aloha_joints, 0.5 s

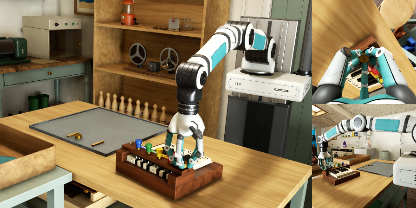R joints 1 71 37 0 72 104, 806 -16 907, 0 0 -100, -27 -96 0, 24, tips 0 -20 147, 19 -7 146, 15 15 147, -10 17 146, -19 -5 147. Torso joints 703. Base. Camera 1770 367 1358, -86 -43 -26, -46 89 5
[0.024, 1.239, 0.647, 0.004, 1.249, 1.815, 0.15, 0.000, -0.020, 0.147, 0.019, -0.007, 0.146, 0.015, 0.015, 0.147, -0.010, 0.017, 0.146, -0.019, -0.005, 0.147, 0.703, 0.000, 0.000, 0.000]

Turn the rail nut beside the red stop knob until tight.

[0.024, 1.241, 0.645, 0.003, 1.251, 1.819, 0.18, 0.000, -0.022, 0.146, 0.021, -0.007, 0.145, 0.015, 0.017, 0.146, -0.011, 0.018, 0.145, -0.021, -0.006, 0.145, 0.703, 0.000, 0.000, 0.000]
